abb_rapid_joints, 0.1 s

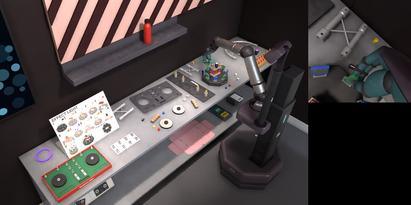R joints 1 35 -13 69 18 58 -22, 644 -54 110, -28 1 -96, 96 9 -28, 1, tips 15 37 125, 23 55 125, 7 52 124, -10 43 56, -22 42 51. Torso joints 443. Base. Camera -693 1713 1588, 57 -48 -67, -65 -76 -1
MoveAbsJ [0.6,35.5,-13.5,69.1,17.8,57.5,-21.8], vmax, fine, tool0;
g_MoveTo 1.2;
Set_thumb [15.4,37.3,125.0];
Set_index [23.4,55.1,124.7];
Set_middle [7.1,52.0,124.2];
Set_ring [-9.8,43.1,55.5];
Set_little [-22.0,41.5,50.8];
Set_torso [443.5];
Set_base [0.0,0.0,0.0];

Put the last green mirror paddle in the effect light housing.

MoveAbsJ [0.7,35.7,-13.4,69.5,17.9,56.9,-21.9], vmax, fine, tool0;
g_MoveTo 0.0;
Set_thumb [14.5,53.6,119.7];
Set_index [22.5,50.5,123.1];
Set_middle [5.6,43.1,119.8];
Set_ring [-9.9,43.4,55.4];
Set_little [-21.7,41.5,50.8];
Set_base [0.0,-0.1,0.0];
